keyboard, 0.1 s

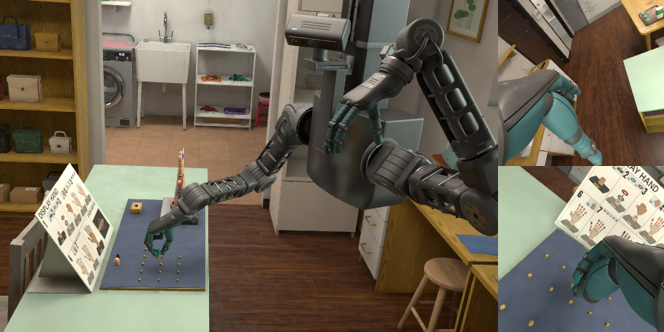R -235 901 1542, -5 100 -1, -99 -5 -12, 9, tips 15 35 124, 24 59 125, 6 60 125, -10 40 62. L 226 308 985, 0 100 0, 90 0 45, 96, tips 15 12 123, 21 -106 124, 4 -106 125, -13 -107 122. Base. Camera 980, 2 35 94, 100 -7 0

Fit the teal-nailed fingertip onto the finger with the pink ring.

R> d1 r20 w19 q1 x9 thumb 0 -1 0 ring 0 0 -2
